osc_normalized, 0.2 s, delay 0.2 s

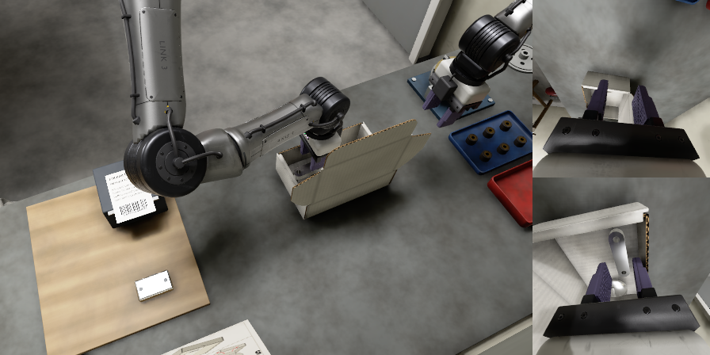R 268 -33 60, 0 1 -100, -100 1 0, 35. L 335 213 161, 0 -18 -98, 100 -1 0, 40. Base. Camera 715 -378 866, -46 24 -85, 43 90 2

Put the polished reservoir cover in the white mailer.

[0.051, -0.262, 0.037, 0.000, 0.000, 0.000, -0.45, 0.000, 0.000, 0.000, 0.000, 0.000, 0.000, 0.15, 0.000, 0.000, 0.000]
